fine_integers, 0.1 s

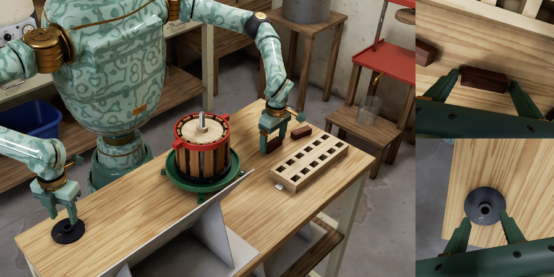R 343 -434 60, 0 -1 -100, 91 42 0, 49. L 548 226 25, 0 0 -100, -6 -100 0, 88. Base. Camera 1147 -752 921, -53 58 -61, 74 67 -1
34303,-43371,5995,16877,26429,-132,4948,54846,22633,2501,31398,-877,-4,8808,0,0,0

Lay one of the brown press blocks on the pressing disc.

34294,-43368,5998,16876,26430,-133,4948,54913,22627,2518,31396,-877,-6,4043,2,-11,0
